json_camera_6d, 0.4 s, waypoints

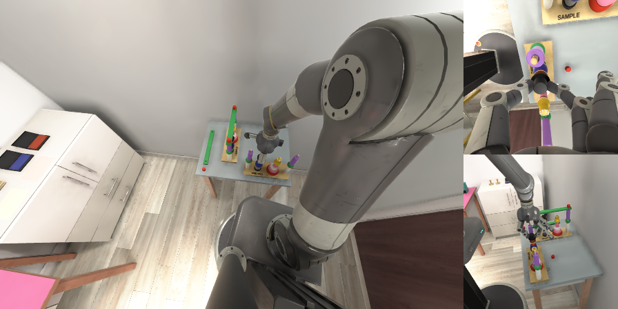R 155 2 784, 0 48 88, 29 -84 46, 21, tips 0 -24 175, 30 112 168, 0 20 177, -30 107 171. Camera 871, 0 -48 -88
{"arm": {"position": [0.155, 0.002, 0.784], "rotation": [-0.957, -0.254, 0.141, 0.291, -0.839, 0.460], "gripper": 0.021, "thumb": [0.000, -0.024, 0.175], "index": [0.030, 0.112, 0.168], "middle": [0.000, 0.020, 0.177], "ring": [-0.030, 0.107, 0.171]}}

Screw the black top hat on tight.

{"arm": {"position": [0.154, 0.002, 0.783], "rotation": [-0.514, -0.754, 0.410, 0.858, -0.453, 0.243], "gripper": 0.019, "thumb": [0.000, -0.025, 0.175], "index": [0.030, 0.113, 0.166], "middle": [0.000, 0.021, 0.177], "ring": [-0.030, 0.107, 0.171]}}
